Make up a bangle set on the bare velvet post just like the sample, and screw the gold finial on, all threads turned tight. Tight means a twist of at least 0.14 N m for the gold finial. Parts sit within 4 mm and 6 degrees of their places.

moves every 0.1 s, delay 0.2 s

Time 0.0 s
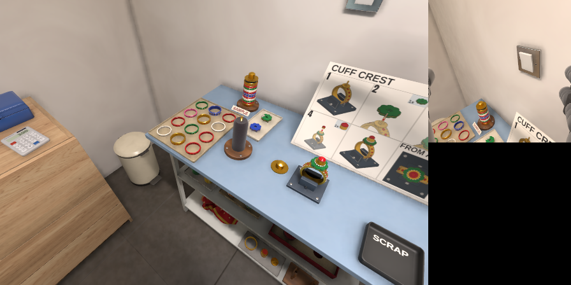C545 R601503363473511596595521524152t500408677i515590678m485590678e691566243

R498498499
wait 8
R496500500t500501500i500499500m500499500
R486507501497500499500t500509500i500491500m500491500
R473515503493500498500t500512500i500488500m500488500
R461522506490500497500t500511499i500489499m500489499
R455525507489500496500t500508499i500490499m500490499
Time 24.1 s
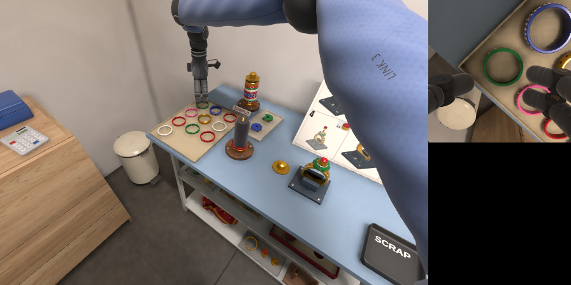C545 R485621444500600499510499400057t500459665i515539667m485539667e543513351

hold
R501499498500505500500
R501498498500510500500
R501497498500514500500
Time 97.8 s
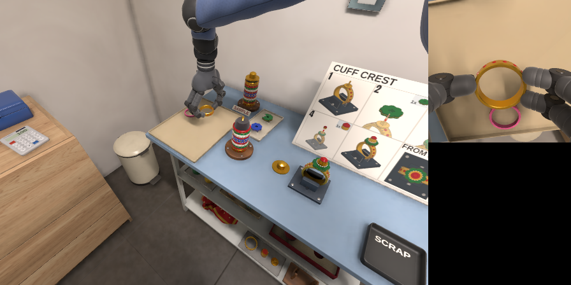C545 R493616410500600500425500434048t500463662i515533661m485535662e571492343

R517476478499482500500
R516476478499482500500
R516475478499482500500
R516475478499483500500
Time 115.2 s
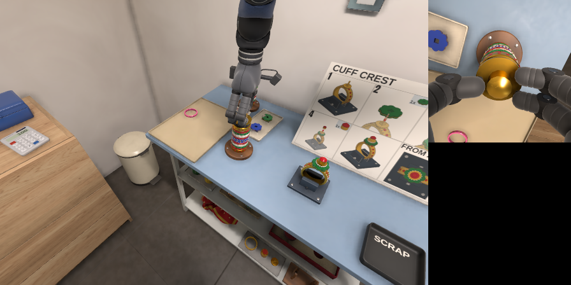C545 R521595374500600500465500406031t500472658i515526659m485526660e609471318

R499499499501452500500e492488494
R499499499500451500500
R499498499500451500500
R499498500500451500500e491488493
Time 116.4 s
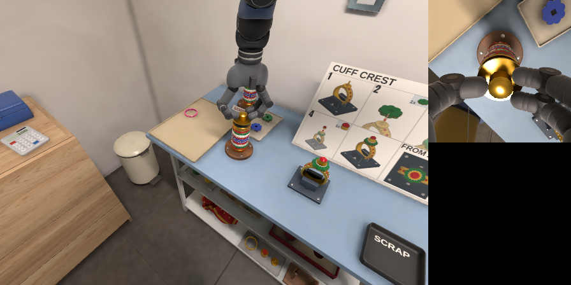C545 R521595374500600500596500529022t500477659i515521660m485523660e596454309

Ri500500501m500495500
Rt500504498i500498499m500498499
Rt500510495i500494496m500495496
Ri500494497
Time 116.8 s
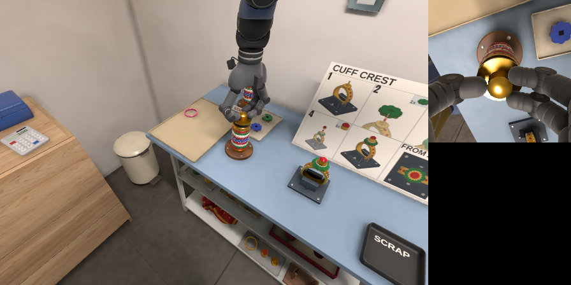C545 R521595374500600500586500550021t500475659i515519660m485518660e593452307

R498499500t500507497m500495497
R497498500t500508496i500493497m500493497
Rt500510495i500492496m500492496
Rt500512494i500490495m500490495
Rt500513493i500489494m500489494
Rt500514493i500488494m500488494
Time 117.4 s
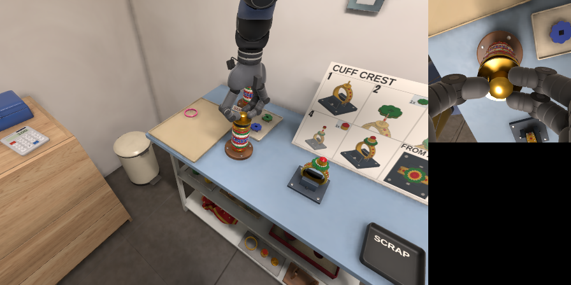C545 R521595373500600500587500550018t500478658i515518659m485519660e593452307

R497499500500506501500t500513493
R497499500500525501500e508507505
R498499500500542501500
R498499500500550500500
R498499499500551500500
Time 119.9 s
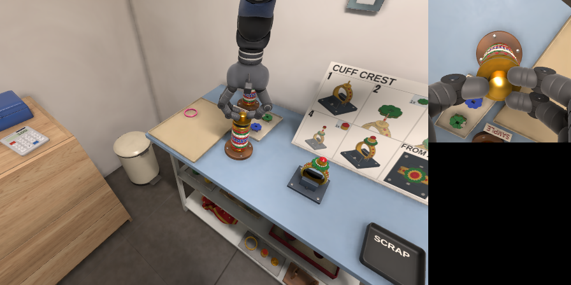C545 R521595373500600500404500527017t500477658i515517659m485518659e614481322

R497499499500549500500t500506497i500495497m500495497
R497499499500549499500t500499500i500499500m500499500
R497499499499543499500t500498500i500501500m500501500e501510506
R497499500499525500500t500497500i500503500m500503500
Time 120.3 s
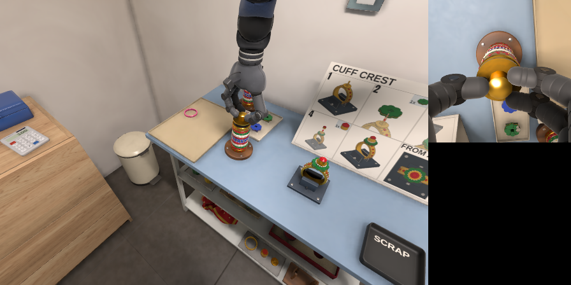C545 R521595373499600500445499584018t500477658i515518659m485518660e616486324

Rt500497500i500505500m500504500
Rt500496500i500507500m500507500
R499499499
Rt500499500
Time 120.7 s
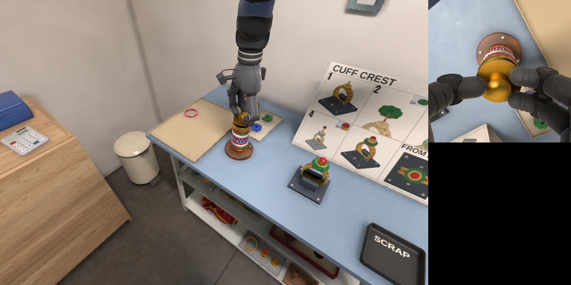C545 R521595373500600500473500596025t500473658i515521659m485521660e616488326

Rt500501500m500501500
Ri500501500
R500499499
hold
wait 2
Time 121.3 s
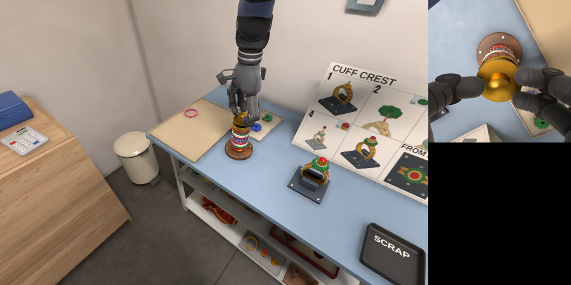C545 R521595373500600500473500596031t500472658i515525660m485526660e617488326

R498499500501480500500
R498499500501460500500e497493497
R499499499500452499500
R499499499500451500500e496490496
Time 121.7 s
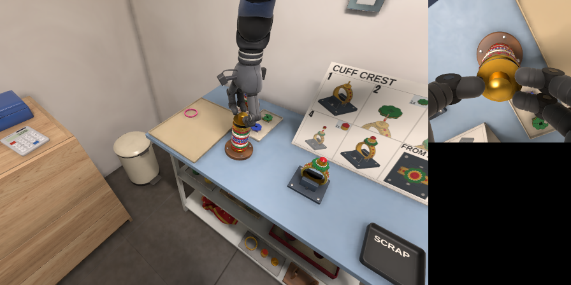C545 R521595373499600500463500593031t500472658i515526660m485526660e617488325

R499499499500451500500
R499498499500452500500
R499499499500452500500e496490495
R499499500500451500500
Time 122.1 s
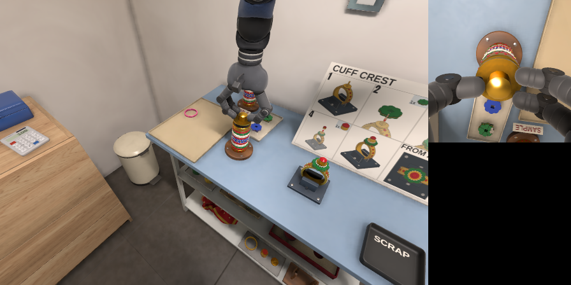C545 R521595373500600500411500545031t500472658i515526660m485526660e615483323

R498498499500451500500
R498499499500451500500e495489495
R498499499501451500500
R499499499501452500500
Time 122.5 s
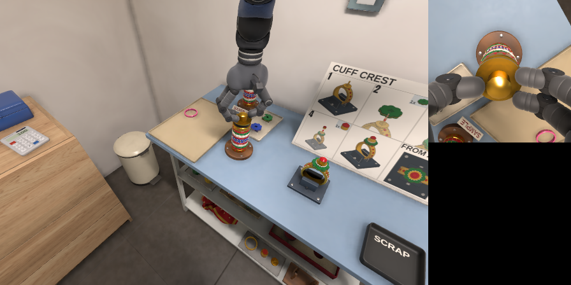C545 R521595373500600500403500475031t500472658i515526660m485526660e613479321

R499498500500452500500e495489495
R499498500500451500500
R499499499500451500500e493488494
R499499499500452500500
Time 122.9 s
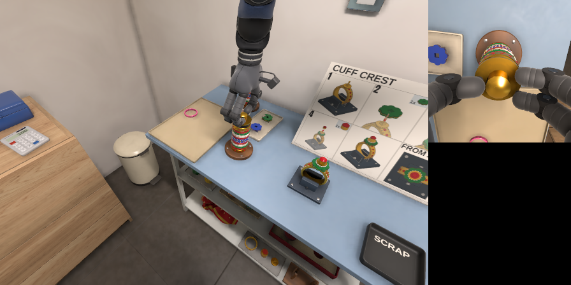C545 R521595373500600500444500417031t500472658i515526660m485526660e610473319

R499498500500452500500
R499499500501451500500e492488494
R498499499501451500500
R499499499500452500500
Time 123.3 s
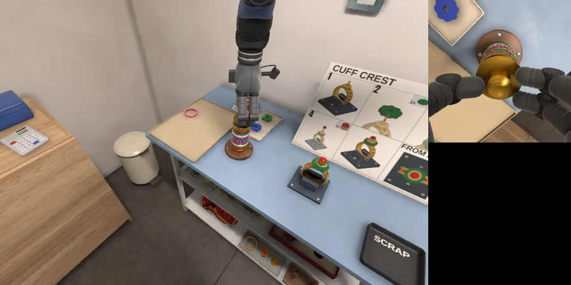C545 R521595373500600499513499401031t500472658i515526660m485526660e607468316

R499498499500451500500e491489493
R499499500500450500500
R499498499500450500500e489487493
R499499499500449500500
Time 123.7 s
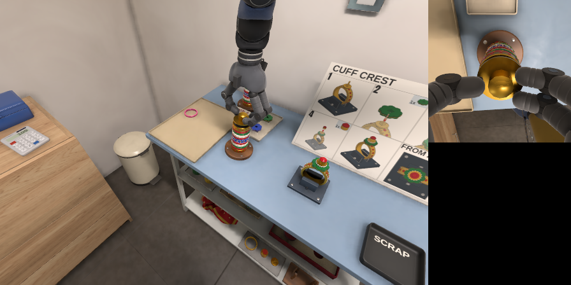C545 R521595373500600500576500435031t500472658i515526660m485526660e602462313

R499499499500449500500t500503500i500497500m500497500
R499499499500449500500t500507500i500494500m500494500e488488493
R499499500500450500500t500504499i500498499m500497499
R498498500500464500500t500503500i500497500m500496500
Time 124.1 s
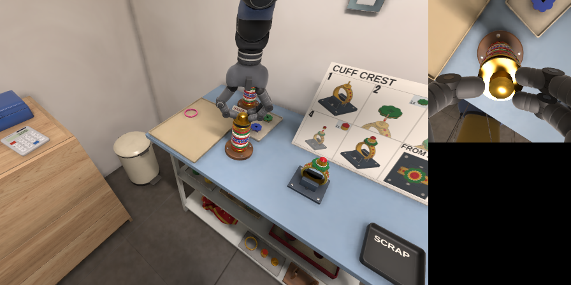C545 R521595373500600500600500505030t500473658i515525660m485525660e597456310

R499499499500485500500t500497501i500496501m500496501
Rt500497501m500496501
Ri500496500m500501500
Rt500507497i500497498m500496497
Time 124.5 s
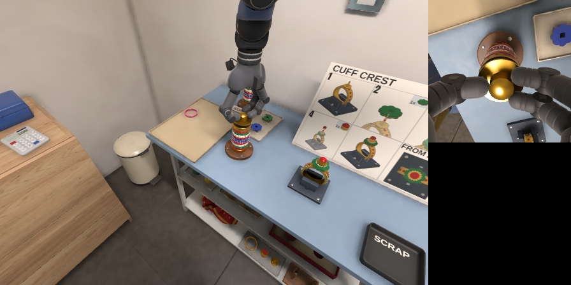C545 R521595374500600500585500553021t500477658i515521660m485521660e593452308

Rt500514493i500493495m500491495
Rt500516492i500490494m500488494
R499498499500515500500t500510495i500492496m500491496e504504502
R499498499500535500500t500511495i500491496m500489496
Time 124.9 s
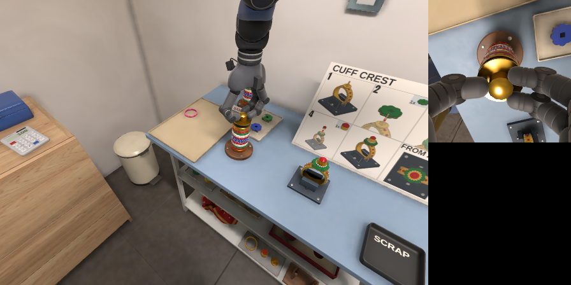C545 R521596373500600500585500553018t500478658i515518659m485519659e593453308

R499498499500548501500i500490495
R499499499500551501500t500513493i500488494m500487494e516515509
R499499499500551500500t500514492i500487493m500486493
R498499499500551500500i500488494m500487494
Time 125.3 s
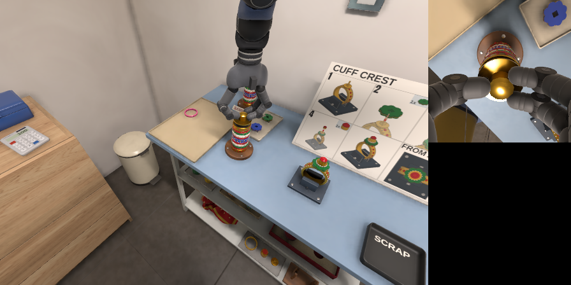C545 R521595373500600500599500513017t500479658i515518660m485519660e597456309

R498499498500551500500t500513493
R498499498500550500500e512515508
R498499498501549500500
R498499498501549500500t500512493i500489494m500488494
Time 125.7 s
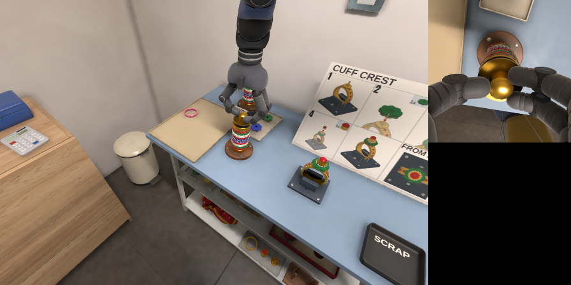C545 R521595374500600500581500441017t500479658i515518660m485519660e602462313

R498499498500549500500t500512494e512515508
R497499498500549500500m500489495
R497499498501549500500i500490495e509514507
R497499498501549500500
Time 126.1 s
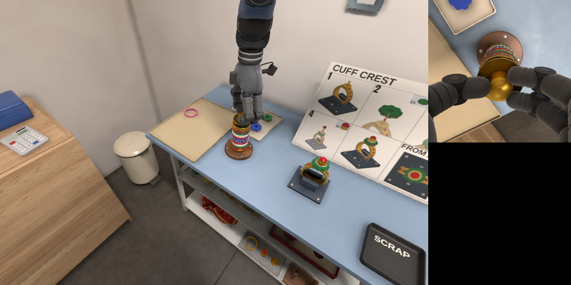C545 R521595374500600499521499402017t500478658i515518660m485519660e606467316

R497499498501549500500
R497499499500549500500e507514507
R497499499500549500500
R496499499500548499500
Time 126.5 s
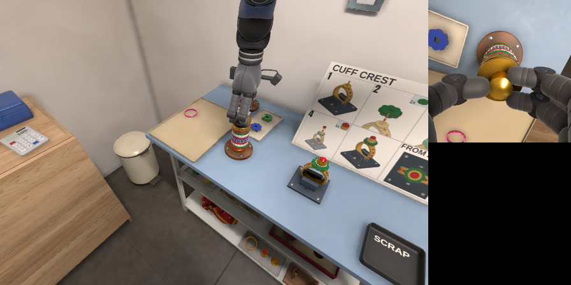C545 R521595373500600500451500413017t500478658i515517660m485518660e610473319

R497499499500548499500e504512507
R496499499500549499500t500511494i500491495m500490495
R497499499500549499500e504512507
R497499500500549500500
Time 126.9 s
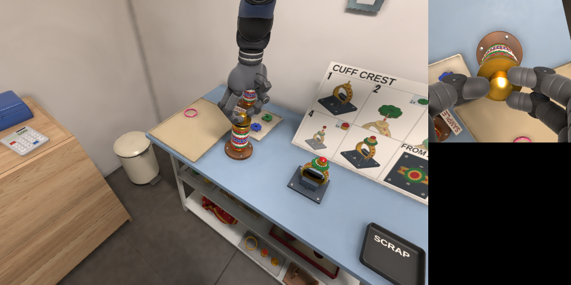C545 R521595373499600500406499467017t500478658i515517660m485518660e613478321

R497499500500549499500i500492495e504512506
R497499500500549499500
R497499500500548499500t500511495i500493496m500492496e502511506
R498499500500548500500t500505498i500497498m500496498
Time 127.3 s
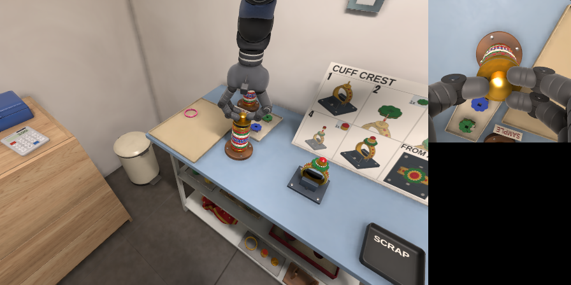C545 R521596373499600500408499539017t500478658i515517660m485518660e615483323

R498499500500549500500t500499500i500501500m500501500e503512505
R498499500499540500500t500498500i500502500m500502500
R498499500499521500500t500497500i500503500m500503500
R499500500500506499500t500497500i500504500m500504500
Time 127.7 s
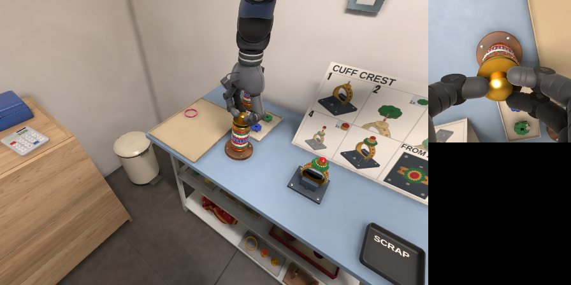C545 R521596373500600500456499590018t500477658i515517660m485518660e617488325

R499499499t500495501i500507500m500506500
Rt500496500i500506500
Rt500499500
Rt500501500
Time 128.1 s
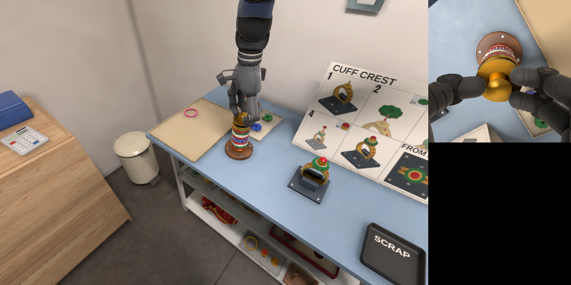C545 R521596373500600500474500596027t500473659i515522660m485523660e616489326

R499499500500491500500t500502500
R499499500500472500500e499495498
R498499499500457500500
R498499499500452500500e497491496
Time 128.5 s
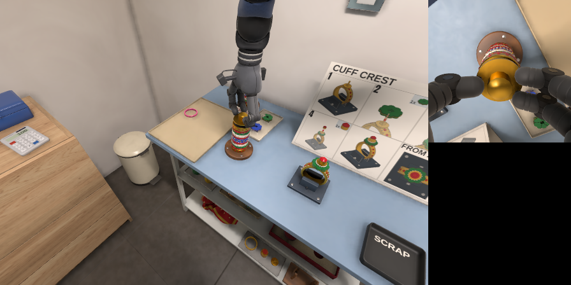C545 R521595373500600500469500595031t500472659i515526660m485526660e616489326

R499499499500451500500
R500498499500451500500e497490495
R499499499500451500500
R498499499500452500500e496490496
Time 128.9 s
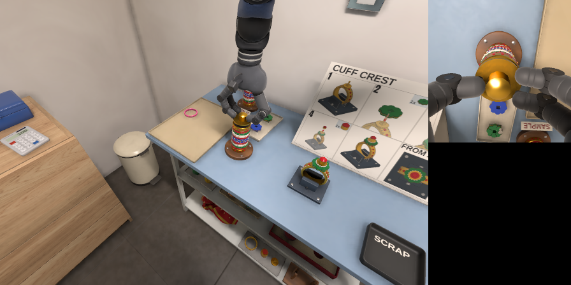C545 R521596373500600500416500555031t500473659i515526660m485526660e615484324

R498499499500452500500
R499498499500451500500e495489495
R499499499500451500500
R499498500501451500500e495489495
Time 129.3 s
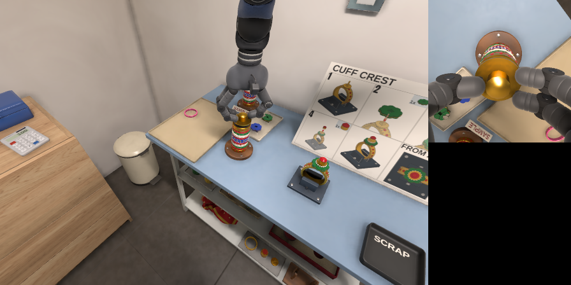C545 R521596373500600500401500486031t500473659i515526660m485526660e613480322

R499499500501451500500
R499499499500452500500e494489494
R499499499500452500500
R498499500500451500500
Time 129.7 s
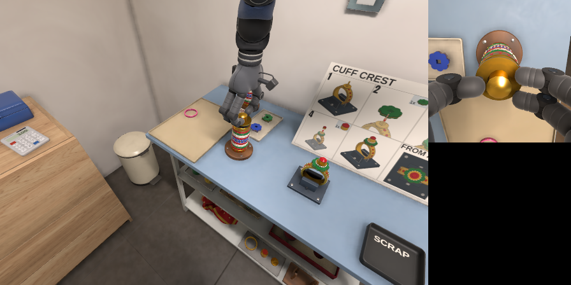C545 R521596373500600500436500423031t500473659i515526660m485526660e611475320

R499498500500451500500e493488495
R499499499500451500500
R499499499501452500500e492487493
R498499499501452500500
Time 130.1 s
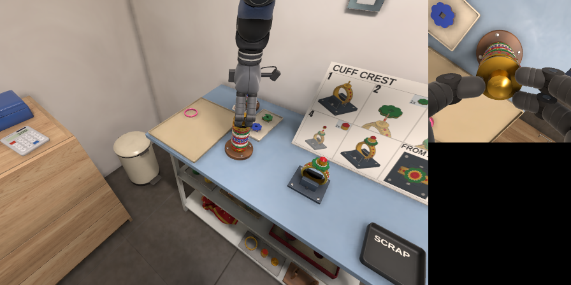C545 R521596374500600499503499400031t500473659i515526660m485526660e607469317

R499498499500451500500
R499498500500450500500e491488494
R499499500500450500500
R498499499500450500500
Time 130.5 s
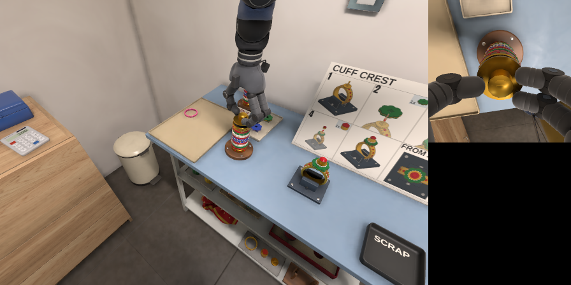C545 R521596373500600500568500427031t500473659i515526660m485526660e604463314

R499499499500449500500e489488493
R499499500500449500500
R499498499500449500500
R499499499500449500500e487488492
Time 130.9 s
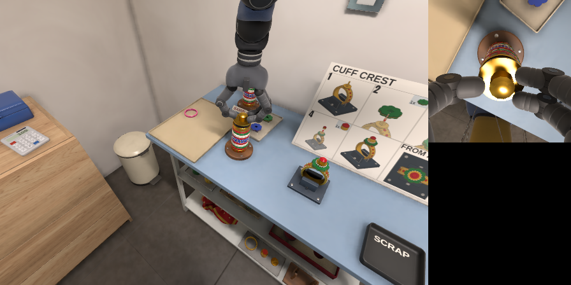C545 R521596373500600500600500493031t500473659i515526660m485526660e598458311

R499498499500449500500
R499499499500452500500t500503500i500497500m500497500
R499504499500468500500t500512500i500488500m500488500
R499510499t500503499i500497499m500497499e497503505
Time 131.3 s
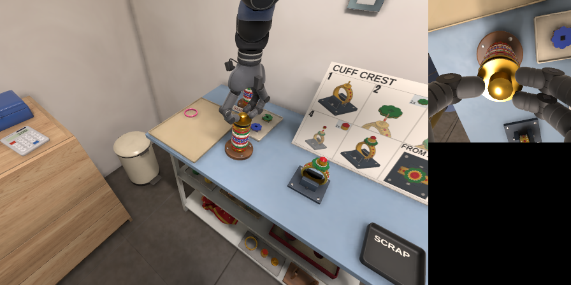C545 R521596373500600500577500564031t500473659i515526660m485526660e592451307

R499509500t500498500i500498500m500498500e499504506
Rt500499499i500499499m500498499
Rt500506498i500494499m500493499
R499505499500500500500t500512495i500490497m500489497
